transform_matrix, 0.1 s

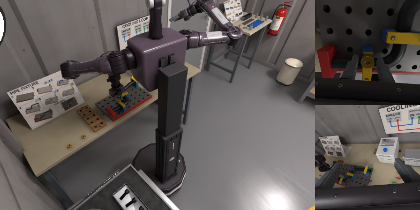R 375 -381 566, 62 61 -50, 51 -79 -33, 110. L 317 164 97, 0 0 -100, 11 -99 0, 37. Base. Camera -759 553 1126, 58 -41 -70, -57 -82 0
right matrix: 0.596 0.512 0.619 0.375 0.049 -0.792 0.608 -0.381 0.801 -0.333 -0.497 0.566; gripper: 0.110
left matrix: 0.994 0.112 0.001 0.317 0.112 -0.994 -0.003 0.164 0.001 0.003 -1.000 0.097; gripper: 0.037
base: 0.000 0.000 0.000

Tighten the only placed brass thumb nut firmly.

right matrix: 0.597 0.511 0.619 0.375 0.049 -0.793 0.608 -0.381 0.801 -0.332 -0.498 0.566
left matrix: 0.834 0.552 0.000 0.316 0.552 -0.834 -0.001 0.165 -0.001 0.001 -1.000 0.097
